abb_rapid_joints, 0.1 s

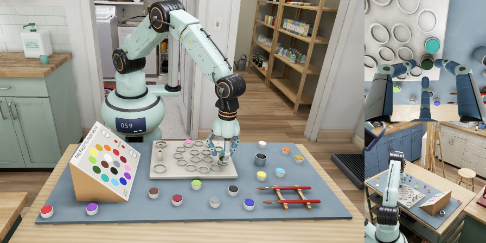R joints -38 43 79 -6 52 -17, 456 372 66, 1 0 -100, 52 85 1, 44, tips 0 -29 146, 26 15 146, -26 15 147. Torso joints 285. Base. Camera 1221 167 591, -89 7 -45, 6 100 3
MoveAbsJ [-38.4,43.2,79.0,-6.0,51.7,-16.8], vmax, fine, tool0;
g_MoveTo 43.6;
Set_thumb [0.0,-29.4,146.1];
Set_index [26.2,15.0,146.4];
Set_middle [-25.7,15.1,146.6];
Set_torso [285.4];
Set_base [0.0,0.0,0.0];

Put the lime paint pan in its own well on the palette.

MoveAbsJ [-35.7,41.7,77.1,-5.4,54.9,-18.0], vmax, fine, tool0;
g_MoveTo 43.7;
Set_thumb [0.0,-29.5,146.1];
Set_index [26.4,15.3,146.3];
Set_middle [-26.0,15.1,146.5];
Set_base [0.0,0.1,0.0];
